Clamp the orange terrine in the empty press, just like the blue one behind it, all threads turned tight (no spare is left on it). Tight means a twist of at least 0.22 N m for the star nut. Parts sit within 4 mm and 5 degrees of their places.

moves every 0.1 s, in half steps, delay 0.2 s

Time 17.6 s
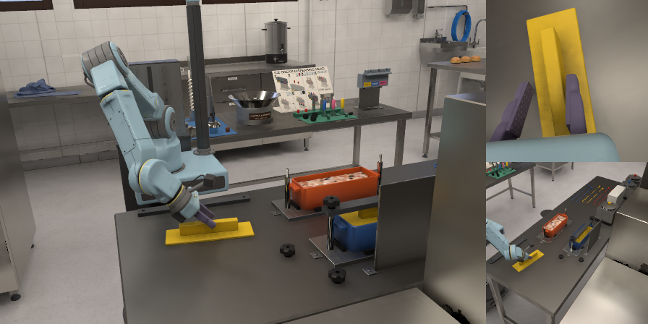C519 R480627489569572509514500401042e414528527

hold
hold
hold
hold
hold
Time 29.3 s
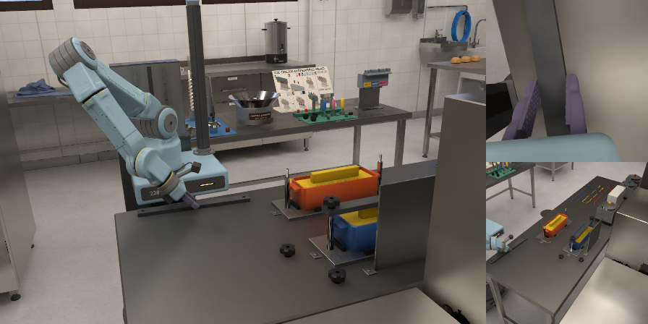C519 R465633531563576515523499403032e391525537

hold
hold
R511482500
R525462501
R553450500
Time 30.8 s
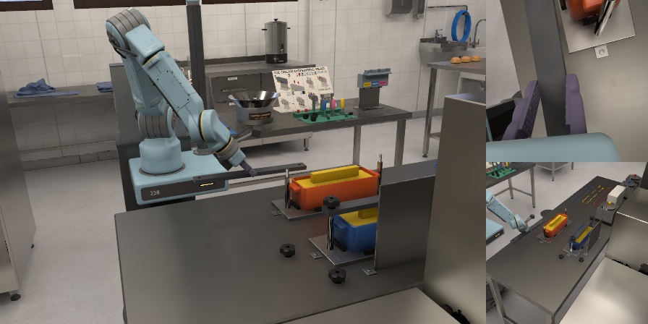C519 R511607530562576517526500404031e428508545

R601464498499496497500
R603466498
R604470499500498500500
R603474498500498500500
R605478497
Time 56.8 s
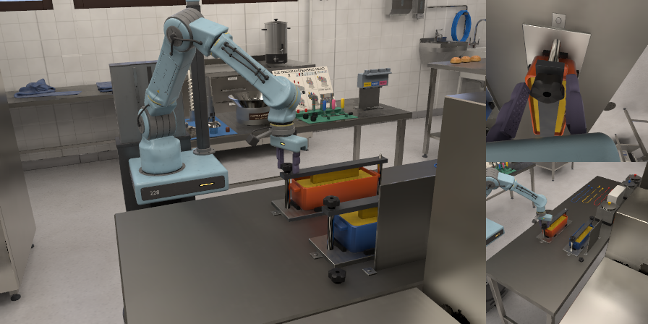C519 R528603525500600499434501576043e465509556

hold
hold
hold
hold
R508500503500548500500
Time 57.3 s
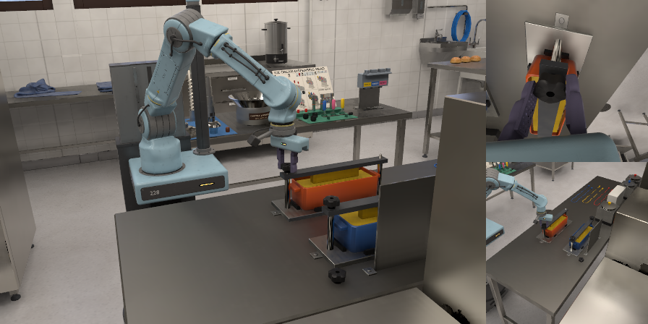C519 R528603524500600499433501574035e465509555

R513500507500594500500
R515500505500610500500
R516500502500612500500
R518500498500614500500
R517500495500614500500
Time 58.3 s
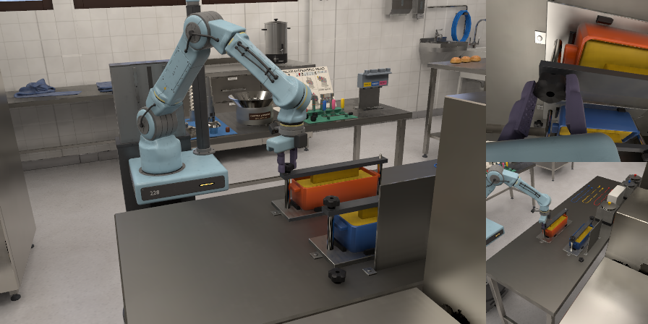C519 R534603523500600500582501557035e477510565

R502500484500612500500
R498500482498614499500
R495500483498612499500
R490500486500610500500
R489500488500612500500
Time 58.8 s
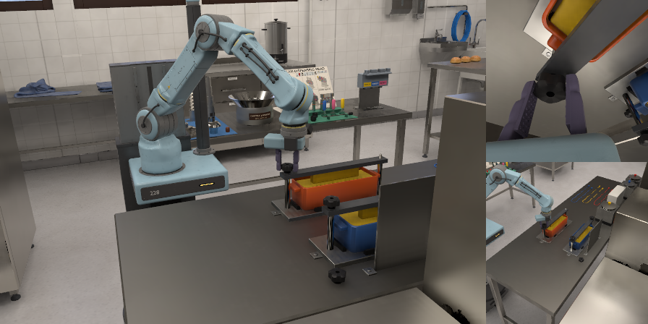C519 R535603519500600500590500457035e484512570

R486500491500614500500
R485500495500612500500
R484500498500612500500
R485500501500610500500
R485500505500612500500
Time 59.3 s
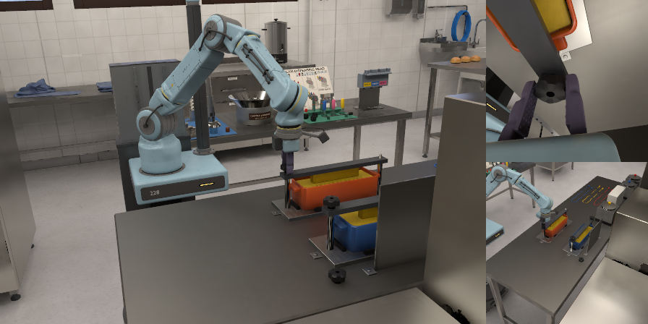C519 R531603517500600500508500400034e489513576

R485500507500614500500
R488500511500610500500
R491500514500608500500
R493500513500588500500
R497500509502566501513e527520531
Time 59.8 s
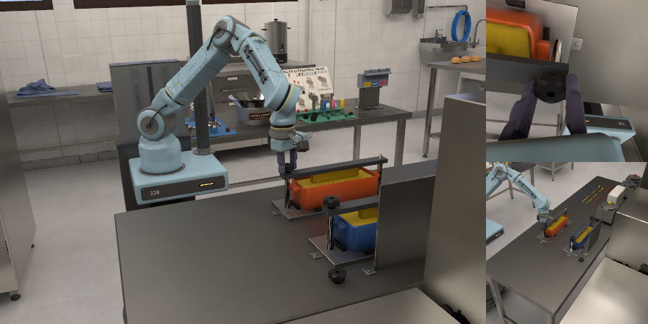C519 R527603518500600499419500442034e496515584

R500500506502534501500e520518520
R501500503500510500500
hold
R500500500500490500500
R501502492500452500500
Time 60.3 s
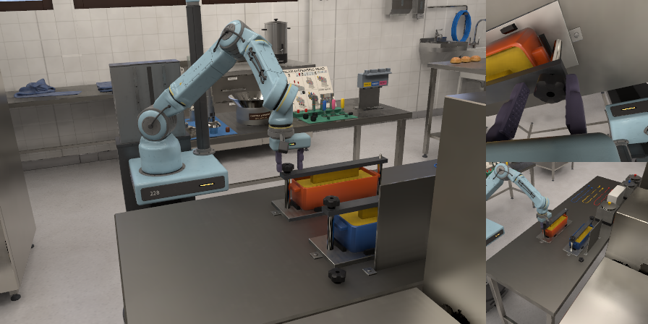C519 R527602520500600499402500479047e501519591

R500502483500412500500
R505500480500392500500
R512498483500390500500
R517500487500388500500
R520500492500390500500
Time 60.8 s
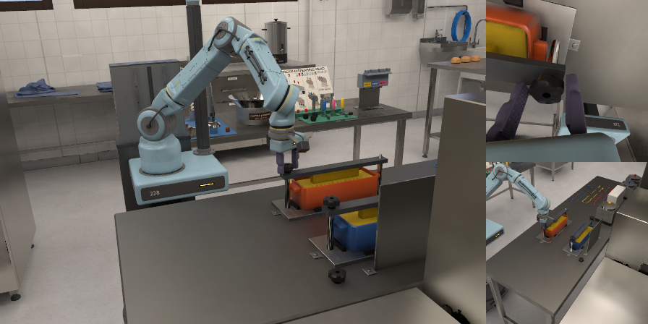C519 R527603517500600499434499424047e497516585

R520500497500390500500
R521500501500390500500
R520500505500390500500
R518498509500392500500
R517500512500390500500
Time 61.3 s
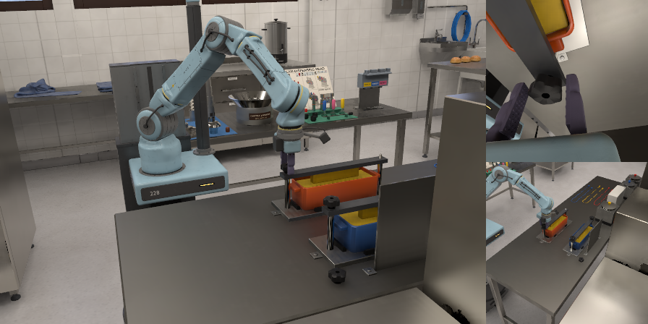C519 R533603516500600499532499405047e490515576

R514502515500390500500
R510500519500390500500
R505498521500390500500
R501500522500392500500
R496500522500390500500
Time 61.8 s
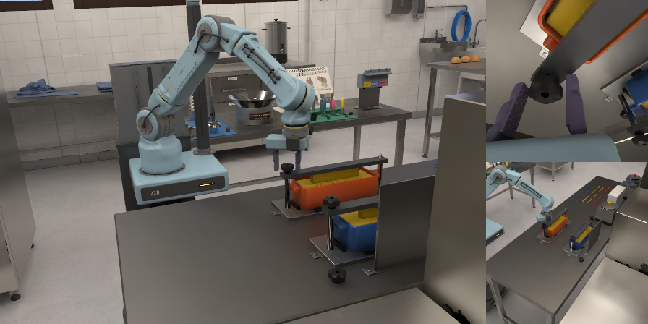C519 R536603520500600499598499479047e485513570

R493500521500388500500
R489500519499390502500
R486500514499390502500
R483500511500390500500
R480500508500388500500
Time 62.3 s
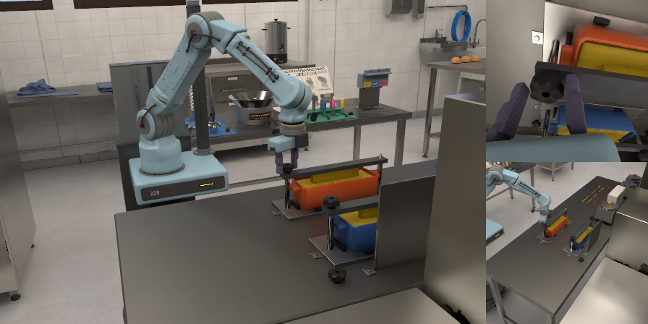C519 R535603525500600499569501573047e478510566

R479500505500390500500
R478500501500392500500
R479500495500394500500
R484500492500412500500
R493500491502438501460
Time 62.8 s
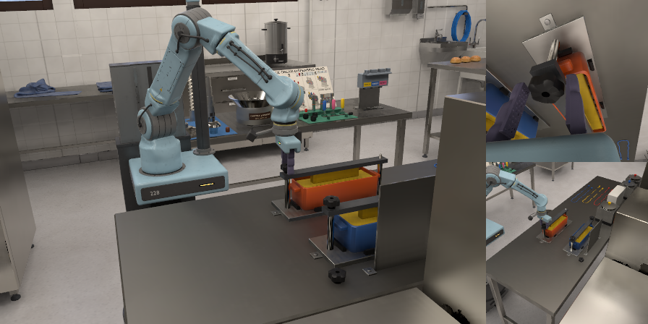C519 R529603526500600499472501596047e470508560

R498500493502466501460
R503500492500490500460
R503500497500498500462
hold
hold
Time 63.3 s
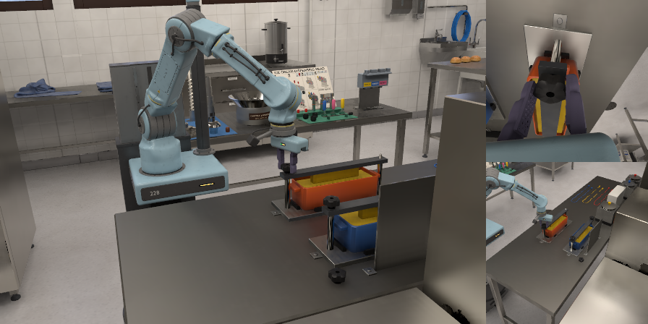C519 R528603524500600500437500578035e466509556

hold
hold
R507500505500548500500
R514500507500594500500
R518500504500610500500
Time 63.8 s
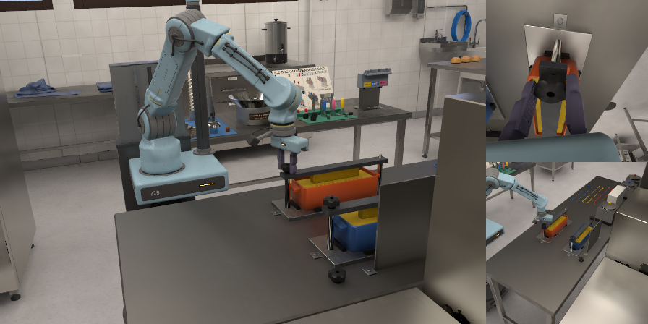C519 R528603524500600500440500580034e466509556

R518500502500610500500
R518500498500612500500
R517500493500614500500
R516500491500614500500
R515500488500614500500
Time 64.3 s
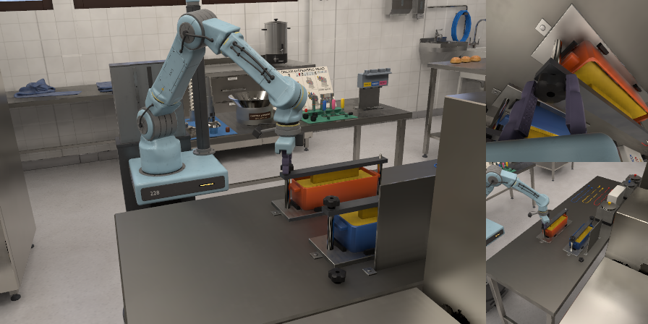C519 R532603525500600500537500593034e473509562

R512500485500614500500
R508500484500610500500
R504500482500612500500
R500500481500612500500
R498500482500614500500
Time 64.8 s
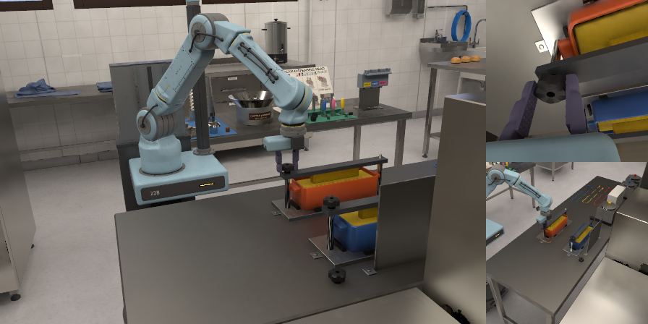C519 R535603522500600500599500515034e481511568

R493500483500612500500
R490500486500612500500
R488500487500612500500
R486500491500610500500
R485500495500610500500
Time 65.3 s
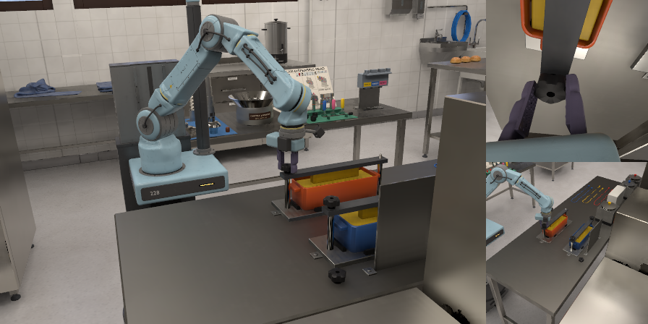C519 R534603518500600499561499421034e487513573

R484500498500612500500
R484500503502610501500
R485500505502612501500
R487500508502612501500
R487500512502612501500
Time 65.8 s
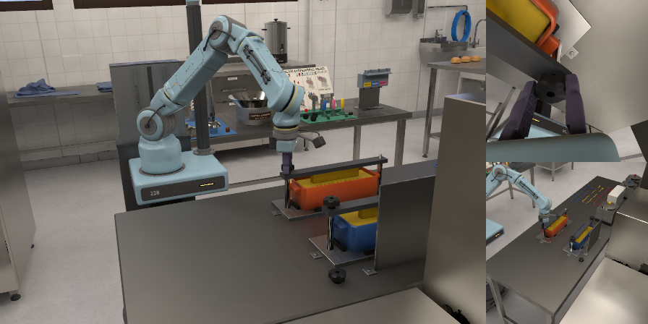C519 R529603517500600499463499407034e493515580

R491500514502606501500
R493500513502590501500e532520535
R497500509500564500513e533526533
R500500506501534498500e522518521
hold
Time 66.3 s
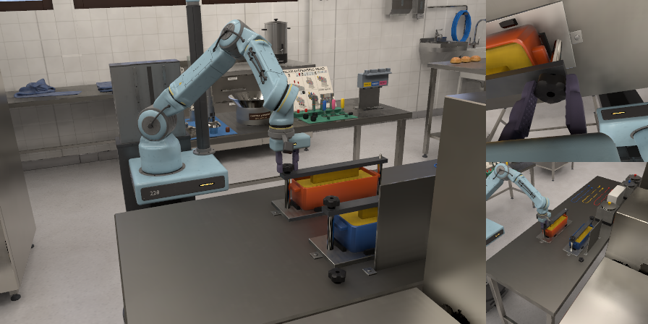C519 R527603520500600499403500474034e501519590

hold
R501502498501490503500
R499502491499450502500
R500502483500408500500
R505500480500388500500
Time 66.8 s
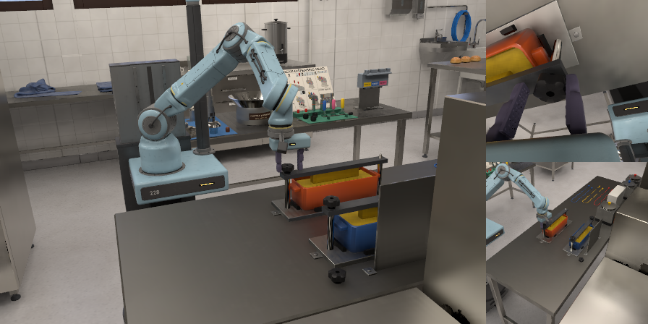C519 R527603520500600499403500477047e503521592

R511500481500384500500
R519498488500382500500
R520500490500386500500
R522500497500386500500
R521500501500386500500
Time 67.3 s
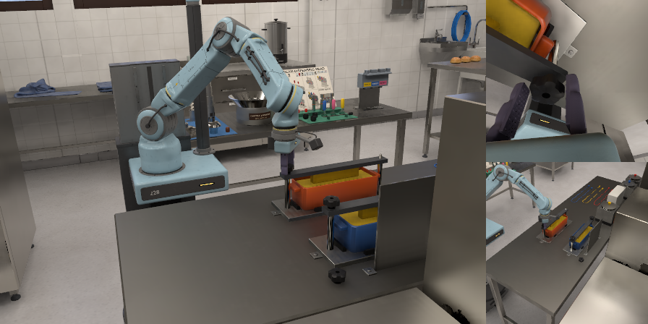C519 R529603516500600499471499404047e496516582

R520500505500388500500
R520498509500384500500
R518498515500384500500
R515500518500384500500
R508502520500386500500
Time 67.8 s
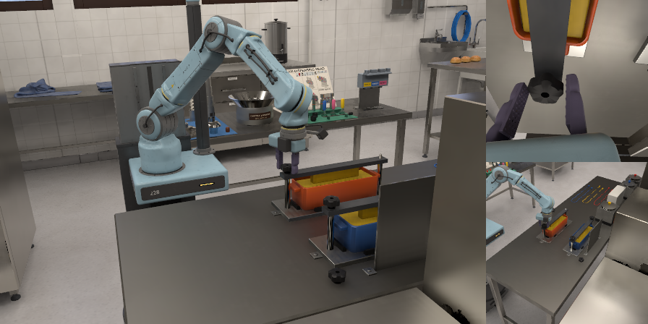C519 R535603517500600499570499428047e490514574

R503500522502386501500
R498498523500386500500
R497500520500386500500
R491502520500386500500
R487500519500386500500
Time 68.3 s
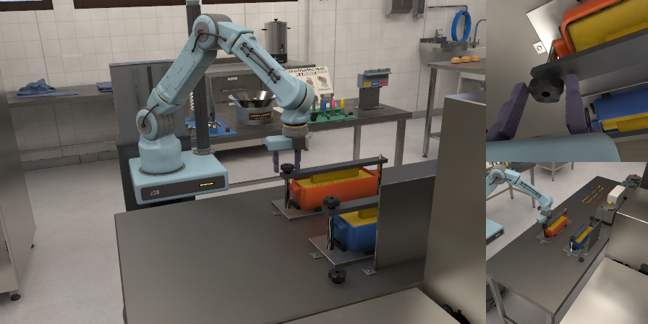C519 R536603522500600500596500527047e483511569

R482498515500388500500
R481500510500386500500
R479502505500384500500
R478500503500384500500
R478500496500388500500
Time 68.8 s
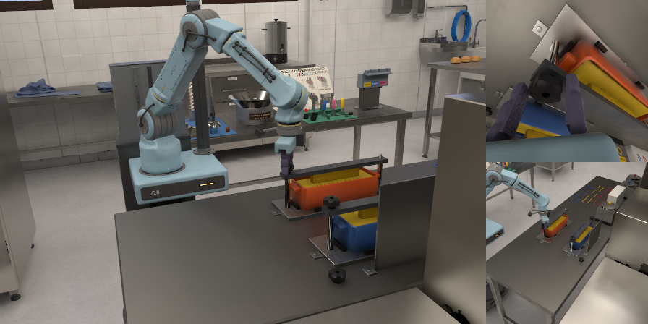C519 R532603526500600500522500598047e475509564

R479500493500390500500
R483500490500390500500
R484500486500392500500
R491500484500410500500
R496500486500432500460
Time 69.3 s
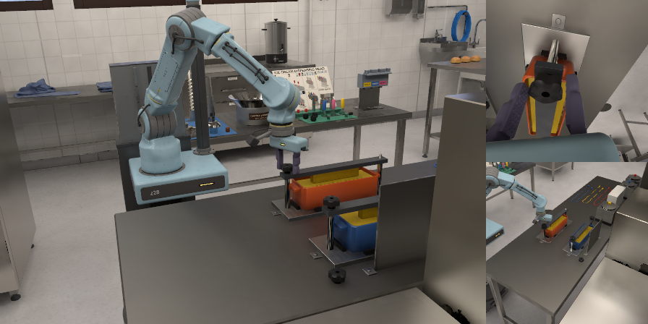C519 R527603525500600499426500568047e466508557

R503500492500460500460
R506500496500486500460
R505500498500498500463
hold
hold
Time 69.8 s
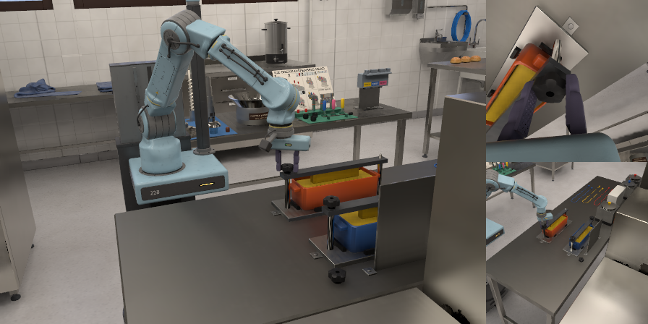C519 R527603522500600499405500531035e463510552

R502500505500544500500
R507500511500588500500
R511500512501606498500
R514500509501610498500
R514500507500612500500
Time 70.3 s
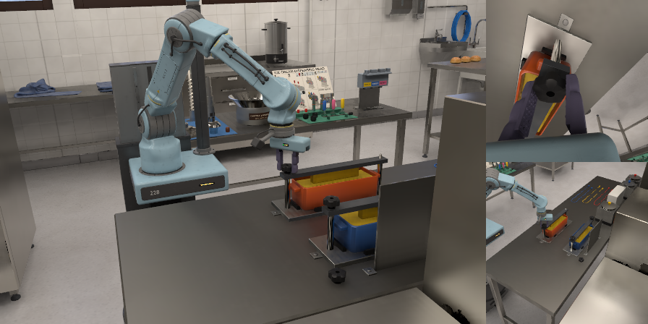C519 R528603524500600499425500566034e465509555

R516500503500612500500
R517500500500610500500
R516500497500610500500
R515500495500610500500
R513500492500610500500
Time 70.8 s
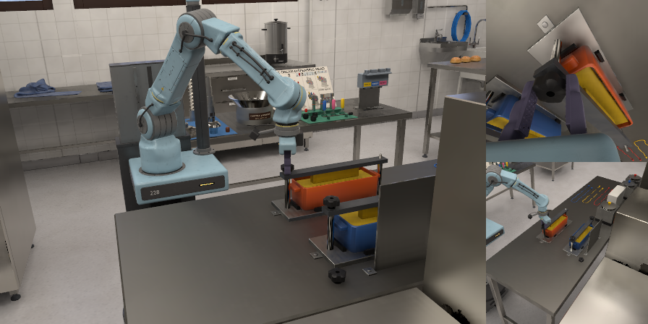C519 R532603525500600500519500598034e473509562

R513500488500612500500
R509500486500610500500
R507500486500610500500
R503500484500610500500
R500500483500612500500
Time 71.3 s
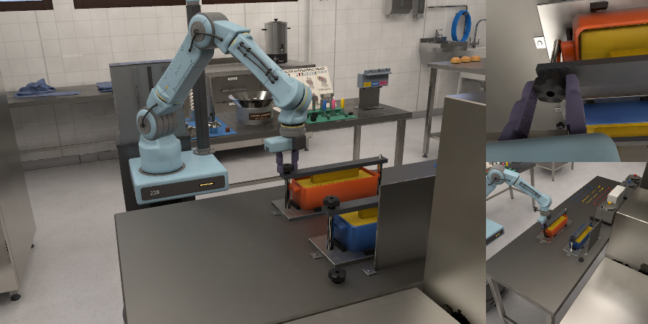C519 R535603522500600500594500534034e480510568

R497500484500610500500
R495500485500612500500
R492500487500610500500
R489500490500610500500
R488500492500606500500
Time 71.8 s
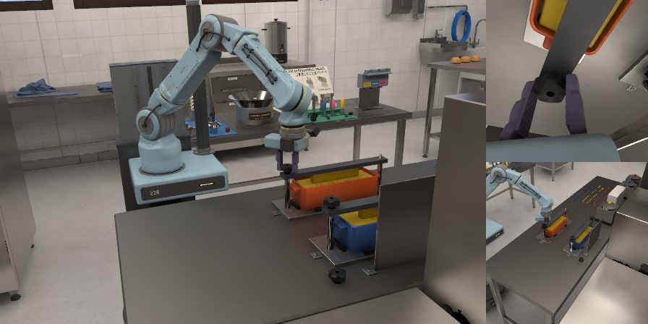C519 R534603518500600499577499436034e487513573

R489500494500590500500
R491500497500570500500
R492500499500558500500
R494500500500556500500
R493500502500556500500
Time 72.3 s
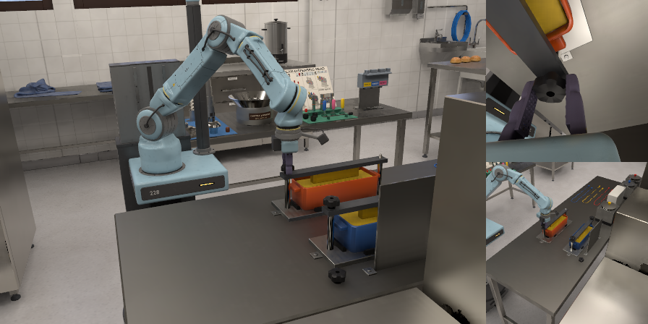C519 R531603517500600499505499400034e492514578

R493500502500556500500
R495500502500550500500
R495500502500542500500
R497500501500526500500
R500500500500496500500
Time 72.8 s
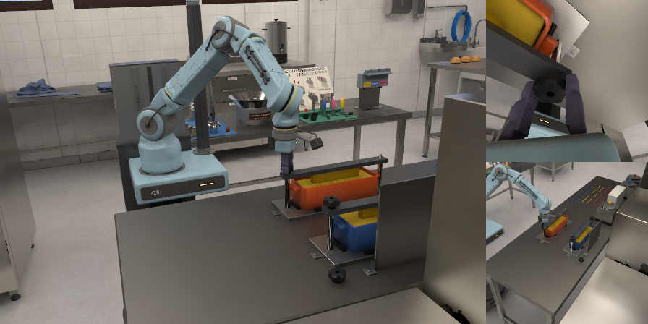C519 R529603517500600499459499409034e495515582

hold
hold
hold
hold
R498500495500496500514
R496500492
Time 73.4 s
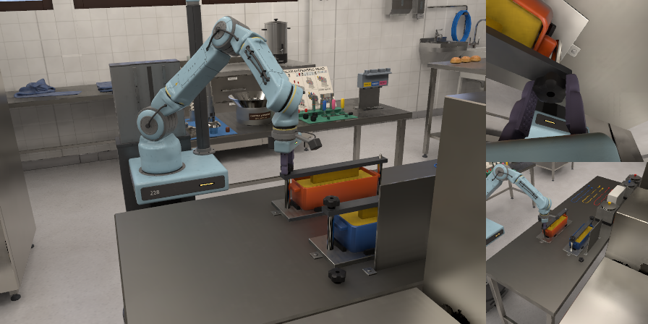C519 R529603517500600499456499410034e495516583

hold
hold
R500500500
hold
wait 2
R500480500
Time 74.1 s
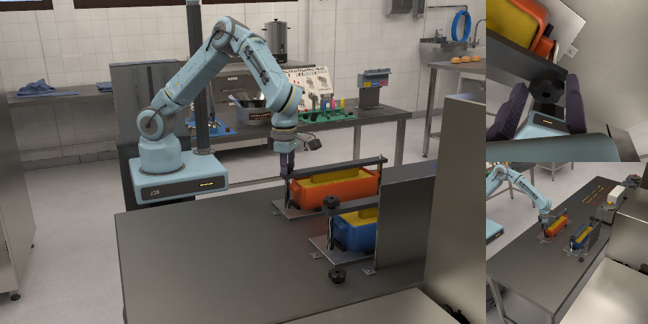C519 R529603516500600499457499409048e495516582

R498460493
R494454470498502495500
R487466440495504490500
R482482415493504485500
R479498403490504481500
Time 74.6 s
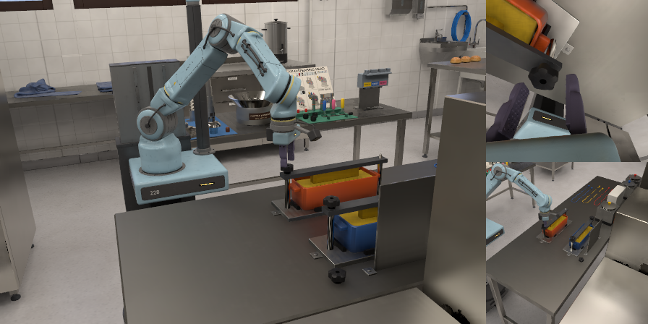C519 R528596512503600498457499410048e493514581

R479510399488506479500
R479518397487508476500
R479522397485508476500
R481524400485506476500
R481528398484506473500
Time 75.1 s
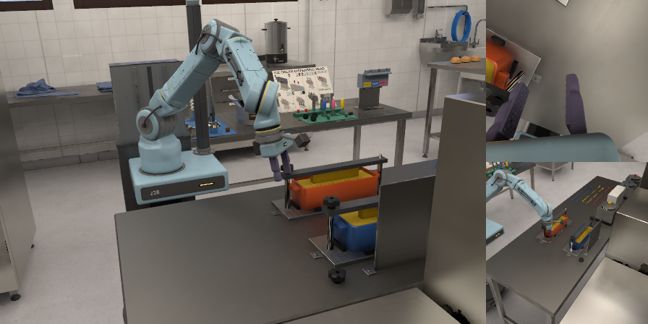C519 R522597486520597488451499413048e487517566

R481530400482508472500
R480530402482508474500
R480532402483508475500
R481532400483508475500
R480532402483508475500
